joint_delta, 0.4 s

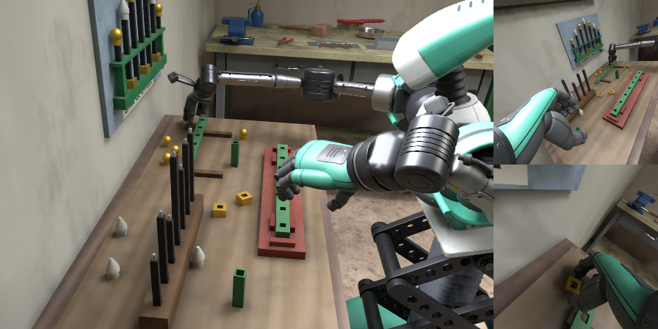R joints 101 29 -78 41 44 -80 93, 769 -386 32, 21 6 -98, 25 -97 0, 26, tips 15 25 124, 24 65 126, 6 66 125, -10 40 62, -21 40 56. L joints 93 104 -46 101 139 -78 -17, 421 389 277, 3 -42 -91, -84 48 -25, 42, tips 15 -18 124, 21 -76 125, 4 -75 125, -12 -76 122, -28 -78 109. Torso joints 128. Base. Camera 497 935 615, 5 -88 -48, -100 -8 5

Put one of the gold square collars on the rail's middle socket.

R511573499641520468488485t501511497i499493498m500495498r500501496l500501497 L500502497502501502498501t500500500i500499500m500500500r500500500l500500500 T501 B500500500
